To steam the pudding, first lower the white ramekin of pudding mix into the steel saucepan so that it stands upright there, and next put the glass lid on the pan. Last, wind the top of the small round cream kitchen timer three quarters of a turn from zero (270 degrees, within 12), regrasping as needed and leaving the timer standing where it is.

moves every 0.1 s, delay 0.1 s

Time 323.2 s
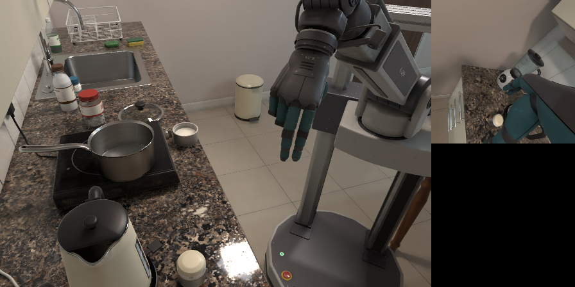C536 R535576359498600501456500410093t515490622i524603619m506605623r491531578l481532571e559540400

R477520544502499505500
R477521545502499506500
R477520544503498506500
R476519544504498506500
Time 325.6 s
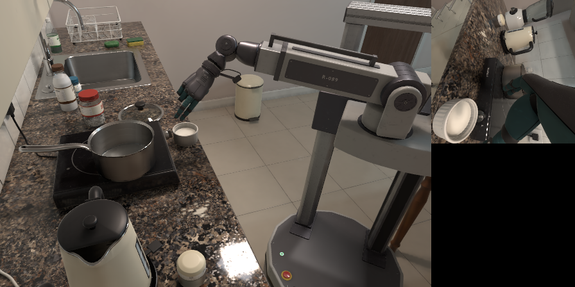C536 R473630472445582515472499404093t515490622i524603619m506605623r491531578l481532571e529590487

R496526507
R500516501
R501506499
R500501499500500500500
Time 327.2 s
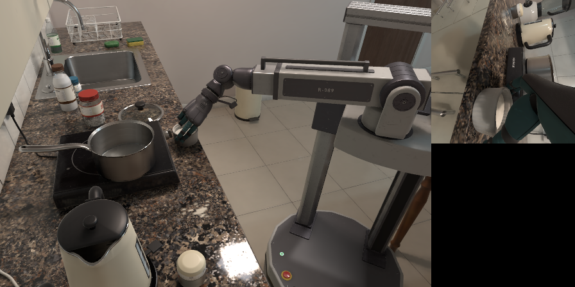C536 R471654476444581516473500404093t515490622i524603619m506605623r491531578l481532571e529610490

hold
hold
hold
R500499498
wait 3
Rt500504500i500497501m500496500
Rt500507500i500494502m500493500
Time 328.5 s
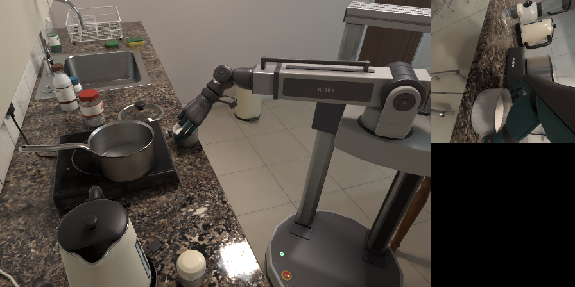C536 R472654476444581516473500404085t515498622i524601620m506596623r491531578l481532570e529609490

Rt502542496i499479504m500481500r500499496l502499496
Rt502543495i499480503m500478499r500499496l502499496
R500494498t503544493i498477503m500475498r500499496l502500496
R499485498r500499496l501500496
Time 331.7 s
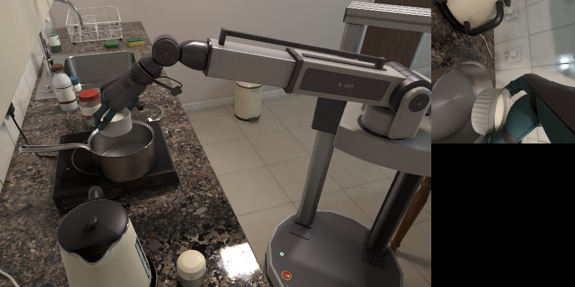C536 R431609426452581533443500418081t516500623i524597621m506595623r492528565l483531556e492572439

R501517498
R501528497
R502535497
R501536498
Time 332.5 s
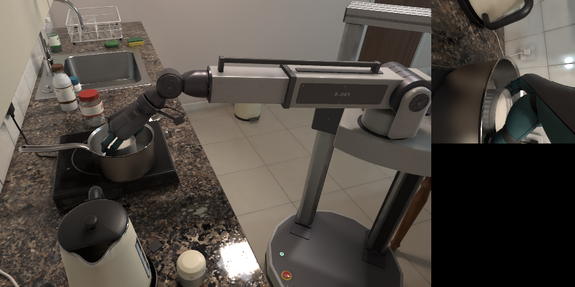C536 R431632425452581533444500417081t514500623i524597621m506595623r492528565l483531556e493590439

R500510499
R500507499
R501505499
hold
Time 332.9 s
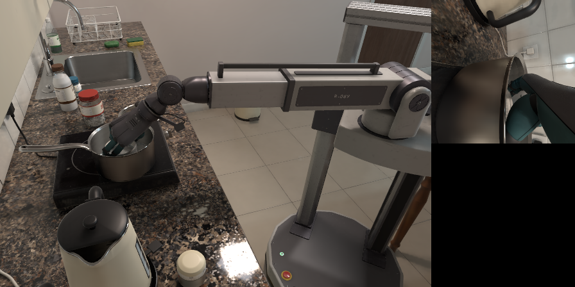C536 R431636425452581533444500417081t514499623i524596621m506595623r492528565l483531556e493594439

Rt503544493i499481503m500478498
R500501499500500500500t504542493i499482502m500479498
Rt504540494i499483502m500480498
Rt504538495i499484502m501482498
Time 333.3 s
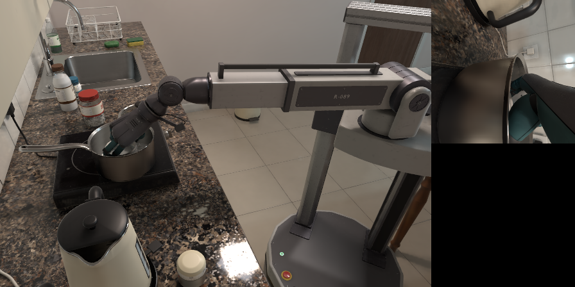C536 R431636425451581533443500418081t514499623i524597621m505595623r492528565l483531556e493595439

Rt504536496i499485502m501483499
Rt504535496
Ri498486502
Rt504532497i498488502m500485499
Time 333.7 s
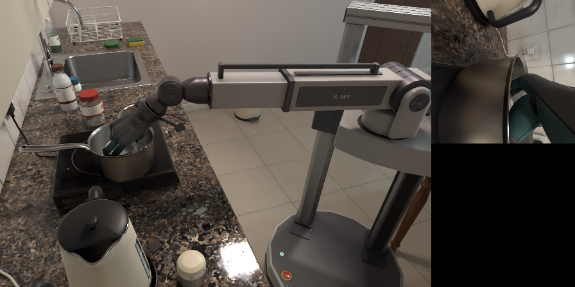C536 R431636425451581533443500418081t514500623i524596621m506595623r492528565l483531556e493595439

Rt503524499i499491502m500489500
Rt503519499i499494501m500491500
R500501498t504530498i499487503m501484500l501500502
Rt505542494i498480503m500478499
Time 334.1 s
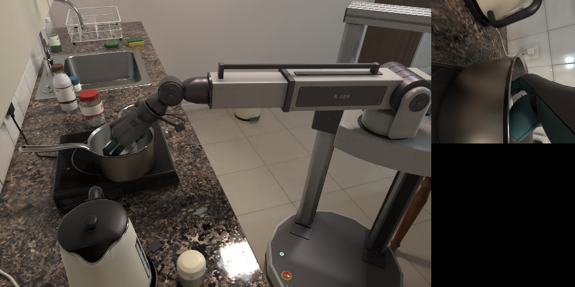C536 R431636425451581533444500417082t514499622i524598621m505596623r492528565l483531556e493595439

Rt505544493i499479502m500477498l501500501
Rt505545493
Rt505546493
hold
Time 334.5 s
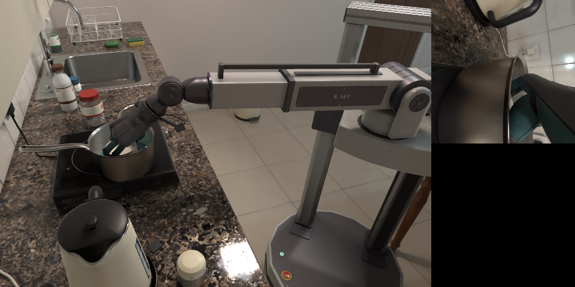C536 R431636425451581533444500417081t514499623i524595621m505595623r492528565l483531557e493595439

Rt505540495i498485502m501481499
Rt504532497i498489502m501485499
R500502499t503524499i499492502m501489500
R500501499t501509501i500496501m500496500r500500499
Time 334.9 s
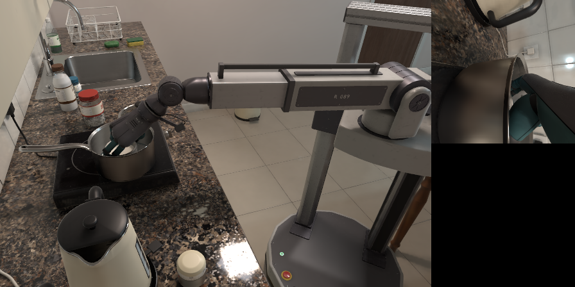C536 R431636425452581533444500417081t514499623i523597621m505595623r492528565l483531557e493595439

R500500499t500499500i500498500m500499500r500500501l501500500
Ri500498500m499500500r499500500l499500500
Ri500499500m500501500r500500499l499500500
R500500499t500501500i501500500r500500499l500500501
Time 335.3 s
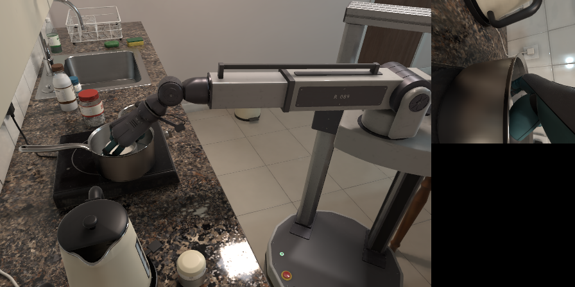C536 R431636425452581533444500417086t514496622i524598621m505596623r492528565l483531556e493595439

Rt501499500i500502499m500503500l501500500
Rt501496500i500505499m500506500r500500503l500500502
R500499499t501492500i499508498m501508500r500501506l500500508
R500490499t501494500i500506498l500500506
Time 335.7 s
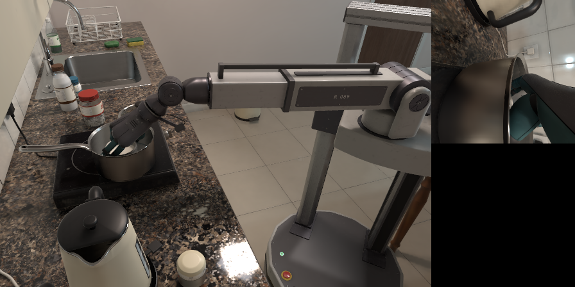C536 R431636425452581533444500417092t514493622i524601620m505600623r492528566l483531557e493595439

R500479499t501498500i500502499l500501509
R500466501r499502505l500501505
R500456504r499502505l500501505
R499454513500501500500i500499501r499502504l500501504
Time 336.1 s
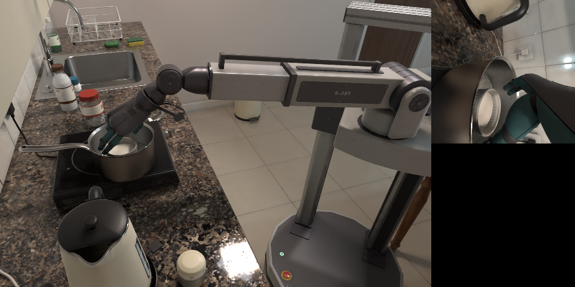C536 R431626426452581533444500417093t515490622i524604619m506605623r492530574l482531566e493588439

R498458524501503500500r500501503
R497472538501504501500r500500502l500501502
R497486549501505501500l500501502
R496497554501505501500
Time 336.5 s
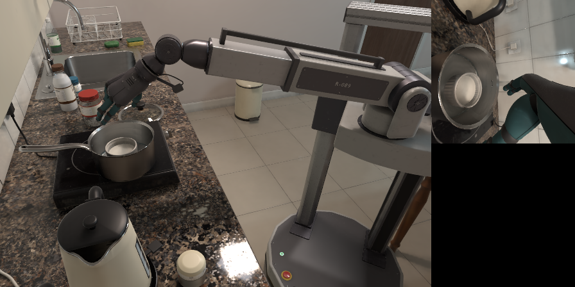C536 R430611439452581535440500420093t515490622i524604619m506605623r491531578l482532569e492574447

R496501554502506501500
R496504553502506501500
R496505553502507501500
R496505554502507502500
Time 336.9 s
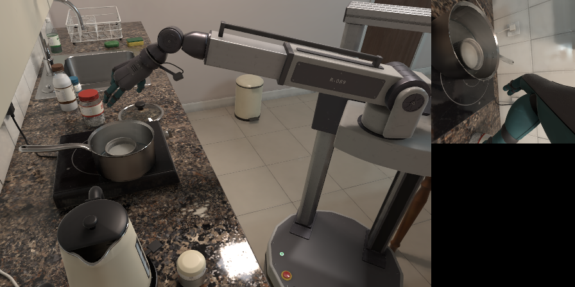C536 R428612462455579540434500425093t515490622i524604619m506605623r491531578l482533570e491574463

R497505553502507502500
R497506553501507501500
R497507553501507501500
R496508553502507501500
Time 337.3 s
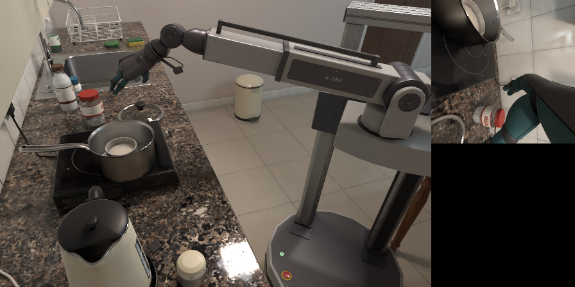C536 R426614486458578546426500432093t515490622i524604619m506605623r491531578l482533570e490577480

R496511552502507501500
R497519548502506501500
R498528543502505501500
R498536531501504501500
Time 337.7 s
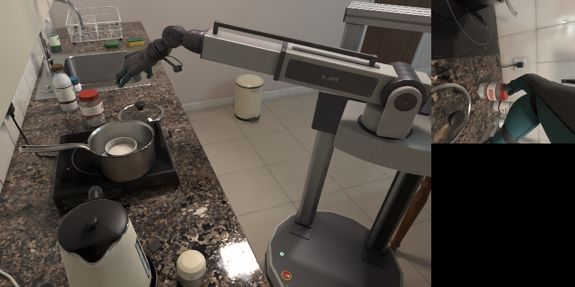C536 R423621508461576551421500439093t515490622i524604619m506605623r491531578l482533570e488582495

R499540518501504501500
R500535507
R501525502
R501513500
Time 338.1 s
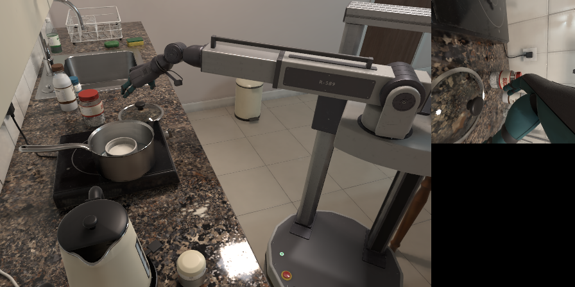C536 R423636516462576553418500442093t515490622i524604619m506605623r491531578l482533570e487596502

hold
hold
hold
R500499498
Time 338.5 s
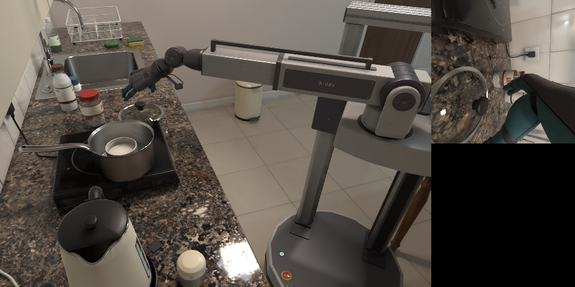C536 R423639516462576553418500442093t515490622i524604619m506605623r491531578l482533570e488599502

hold
R500499498
hold
hold
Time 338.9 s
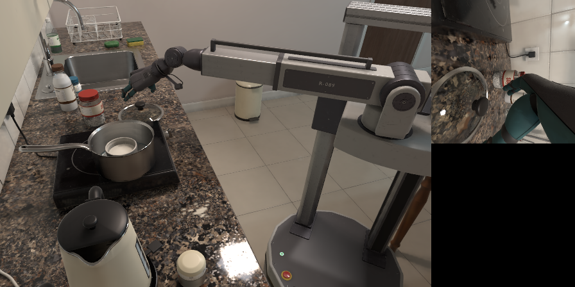C536 R423639516462576553418500442093t515490622i524604619m506605623r491531578l482533570e487599502

R500508498t500503500i500497501m500497500
R499517498t500507500i500494502m500494500
R498522498t500510500i500491503m500491500
R499522498t500511500i500490503m500489500
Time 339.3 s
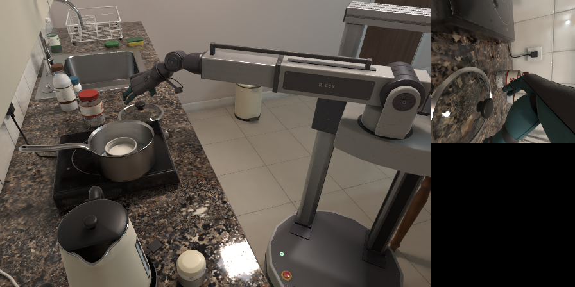C536 R422643515462576553418500442090t515495622i524600620m506601623r491531578l482533570e487602502

R500517498t500510500i500490502m500489500
R500511498t500510499i500490501m500489499
R500506498t500508500m500495500
Rt500510500i500495501m500496500r500500498l501499500
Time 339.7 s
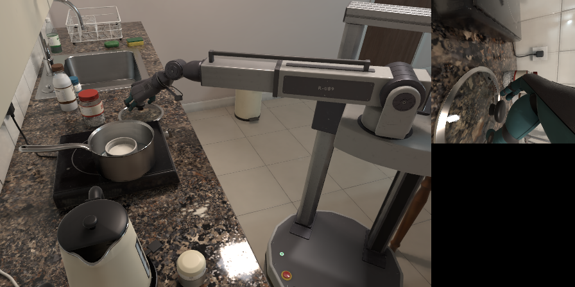C536 R422650515462576553418500442065t515507622i524587623m506587623r491531578l482533570e487608502

Rt500496500i500498500m500499500r500500499l500500501
Rt500497500i500498500m500496500
Rt500499500i500500499
hold
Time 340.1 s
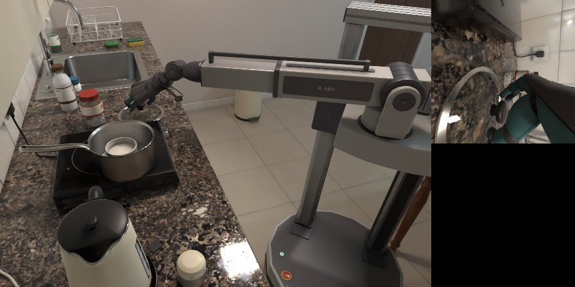C536 R422650515462576553418500442061t515508622i524583623m506584623r491532578l482532570e487609502

R501499500t500504500
Rt501517497i499492500m500492498r500499498l501500498
Rt500502500i500499501m501500500r500499500l501500500
Rr500500501
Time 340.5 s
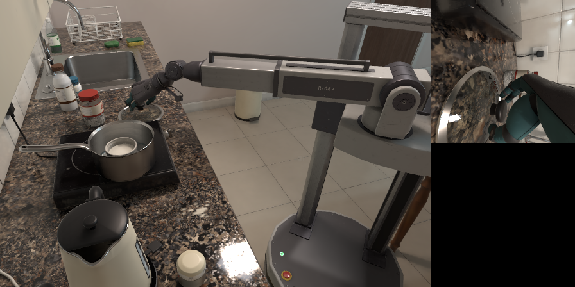C536 R422650515462576553418500442047t516518621i523580623m506579622r491531577l482532569e487609502

Rt499493501m500504501r500500501
hold
Rt500502500i500501500m500496500
Rt500506500i500497500m500492500
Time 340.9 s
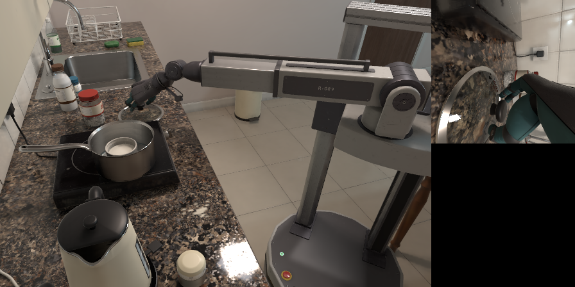C536 R422650515462576553418500442055t515513622i524583624m506582623r491531578l482532570e487609502

Rt500509500i500494500m500489500
Rt500510500i500493500m500488500
Rm500489500
Rt499500500i500496500m500497500
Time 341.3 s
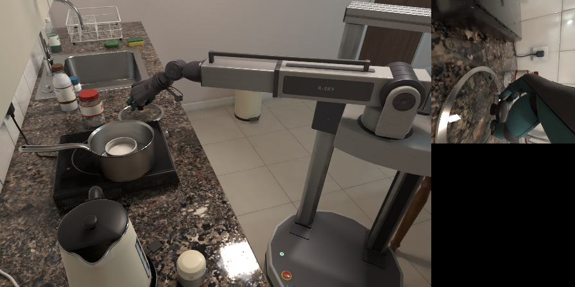C536 R422650515462576553418500442038t515521622i524577624m506571624r491531578l482532570e487609502

Rt500492499i500495499m500501499
Ri500492499
Ri500490499
Rt500497500i500489500
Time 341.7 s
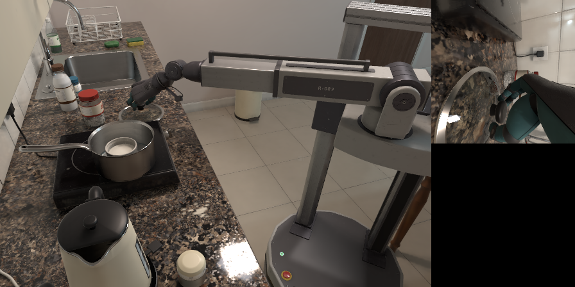C536 R422650515462576553418500442041t515515622i524570623m506572623r491531578l482532570e487609502

Rt500502500i500498500m500498499r500500499
Rt501510499i499500499m500494498r500499497l501500498
Rt501520496i499496498m499488497r500499496l501499496
Rt501521495i499493497m499488497r500499496l502499496
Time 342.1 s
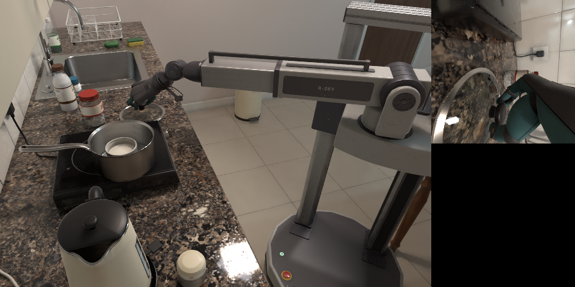C536 R422650515462576553418500442034t515517622i523566623m506568622r492531577l482532569e487609502

R500493497t501515497i499493498r500499496l502499496
R501484496t501515497i499493499r500499496l501500496
R501473492t500516497i499493499m500490497r500499496l501499496
R502464487500499500500t499518496i499492499m500490497r500499496l501499496
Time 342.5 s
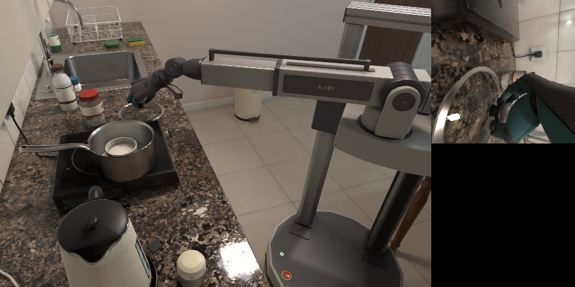C536 R422647515462576553418500442032t517519622i523564622m506567622r492530573l483531564e487607501

R502456482500497500500r500499496l501500496
R503451478500496500500r500499496l500500497
R503450474500496500500m500489496r500499496
R503451471500495500500r500499496l500500498
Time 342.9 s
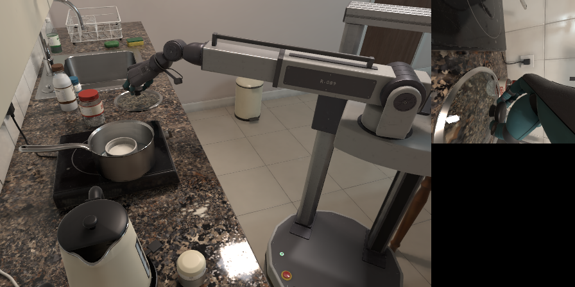C536 R423628507460576552421500439031t516519622i523564623m506567623r492528569l484530559e488592497

R503454467500495500500
R504458462500494500500
R505465456500494500500r500501498
R505472451500494500500
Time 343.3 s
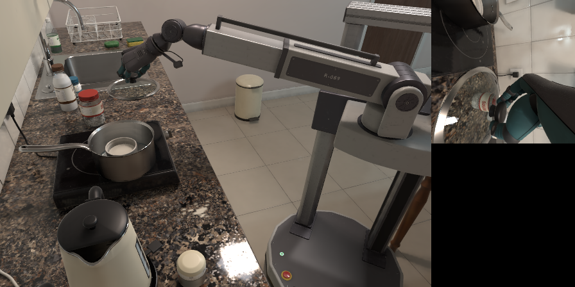C536 R425610493456576548426500433031t516519622i523564623m506567623r492528566l483530557e490576488

R505479447500494500500
R505485446500493500500t498518495i499493498r500501497
R506490445500493500500
R506494444500494500500
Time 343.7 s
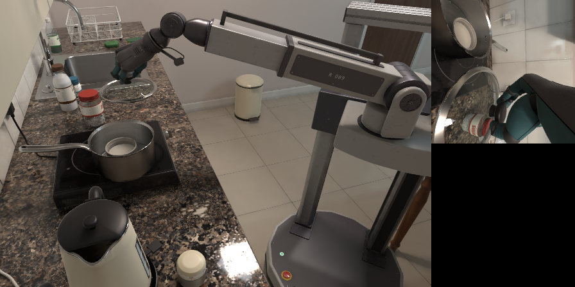C536 R427602471452576544432500427031t516519622i523564623m506567623r492529565l483531557e492568473

R506497443500494500500
R506499444500494500500
R506500444500494500500
R505502445500495500500
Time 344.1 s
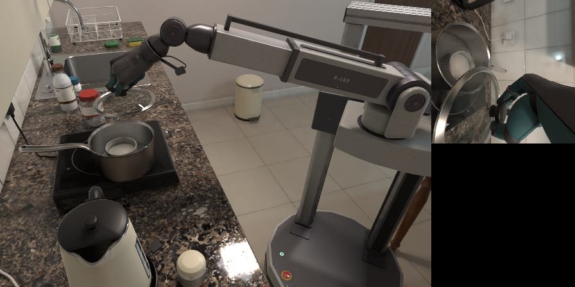C536 R430601448448576540439500421031t515519622i523564622m507567623r492529564l483531556e495567456

R505505449500496500500
R505506455499497500500
R504505465499498500500
R502503474500498500500
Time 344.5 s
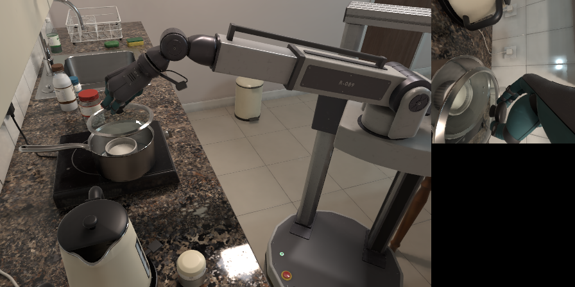C536 R433604427446576537443500418031t515519622i523564622m507567623r492529564l483531556e497569440

R501502484
R501501492
hold
hold
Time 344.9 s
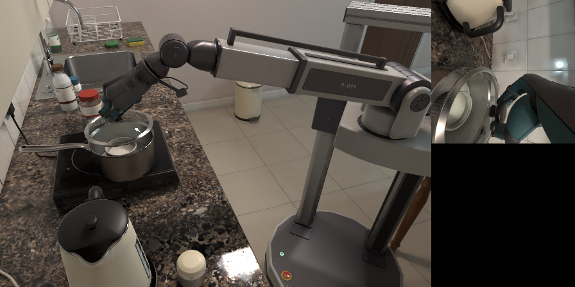C536 R433605422446575537444500417031t515519622i523564622m507567623r492529564l483531556e497570434

hold
hold
hold
hold
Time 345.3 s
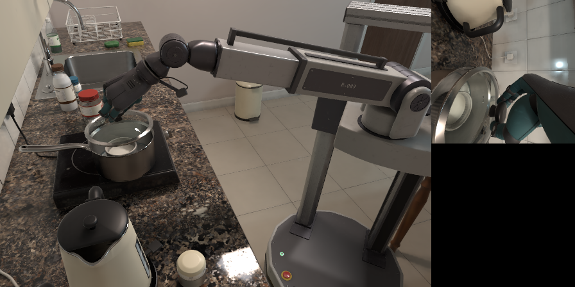C536 R433605422446576537444500417031t515519622i523564622m507567623r492529564l483531556e497570435

Rt500519496i500494499m499488496
hold
hold
R501506498500500501500
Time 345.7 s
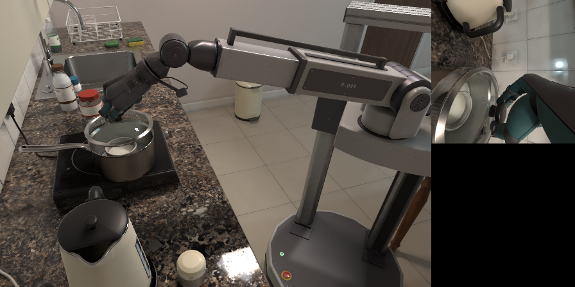C536 R433605422446576537444500417031t515519622i524564623m506567623r492529564l483531556e497570435

R501512497501500502500
R501514497
R501511498
R501508498500500501500
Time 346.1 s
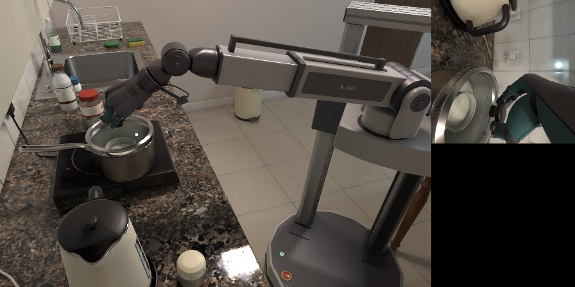C536 R433610422444574537444500417031t515519622i524564623m506567623r492529564l483531556e498574434

R501507498
R501505499
R500504499
hold
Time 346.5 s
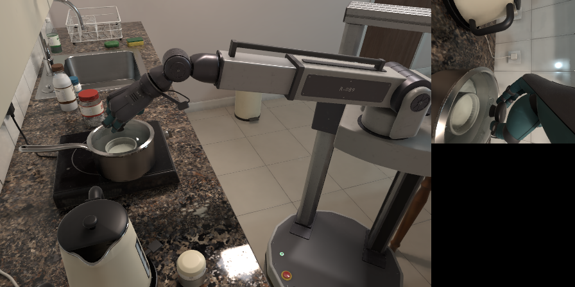C536 R434613422444574537444499417031t515519622i524564623m506567623r492529564l483531556e499578434

Rt501518495m500487494
hold
hold
Rt500510498i499497499m500494498r500500499
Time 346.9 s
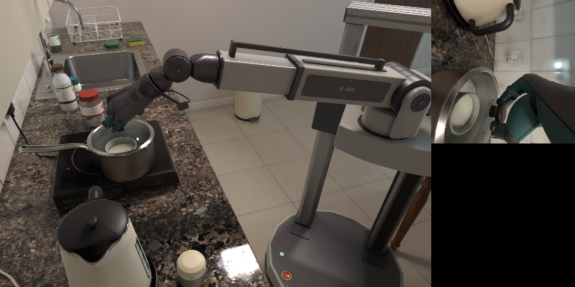C536 R434613422444574537444499417031t515519622i524564623m507567623r492529564l483531556e499578434

R500500499t500501500i500501500m499500500r500500499l500500499
Rt500500501m499501500r499500500l499500500
Rt500499500i500501500m500501500r499500500l500500501
Ri500501500m500501500r500500501l500500501
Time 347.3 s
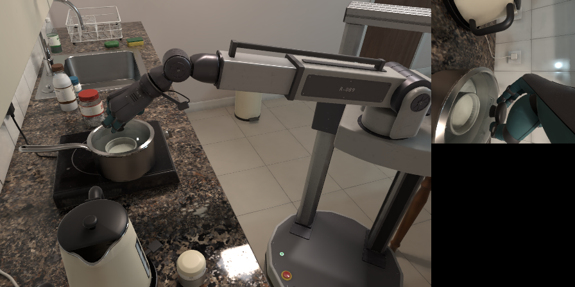C536 R434613422444574537444499417034t515517622i524565623m506568623r492529564l482530556e499578434

Rt500499499i500502500m500501500r501500500l501500500
Rt500496499i500505500m500505500l501500501
Rt500493500i500512500m500511500r499501505l501499505
Rt500492500i500515500m500513500r499501506l500501509
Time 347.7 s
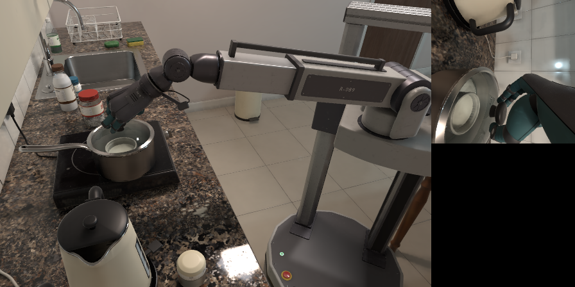C536 R434613422444574537444499417040t515515621i524569623m506571623r493529565l483530557e499578434

R500498498t500491500i500516500m500513500l500501507
R502490497t500491500i500512500m500512500r500501503l499502509
R504482493500500499500t500490500i500511499m500511500r500501503
R512481481500497497500t500489501i500511499m500511500r499501503l500501506
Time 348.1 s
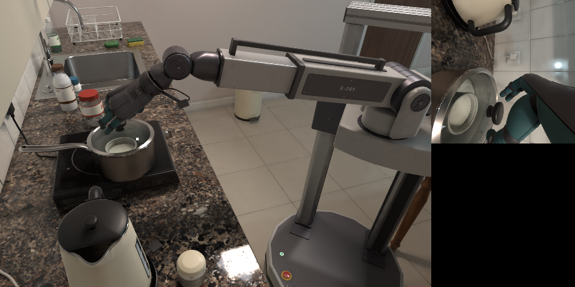C536 R434610421444574537444499417068t515504622i524587623m506588623r492530572l482531566e499576434

R519485468499494495500t500490500i500510498m500510500r499501503l500501502
R525496460498491492500t500495500r499500503l501501502
R527506457498489490500t500499500r500500502
R528511456498488489500t500502500
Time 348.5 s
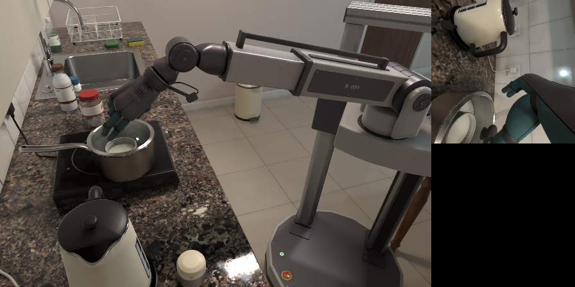C536 R443606408448579531452503412089t515494622i524598621m506599623r491531577l481532570e502569427

R528513455497487487500
R527515456497485486500
R527515456497484486500l500500501
R527516456497484485500
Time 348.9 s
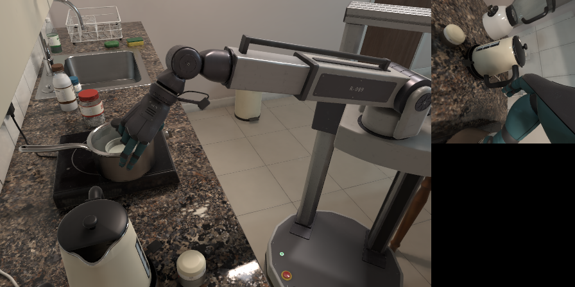C536 R456612390458589519471507404087t515496622i524598621m506599623r491531578l482532570e504570418

R527516456496485485500
R526516457496485485500
R526516456497485485500
R526517456497485486500
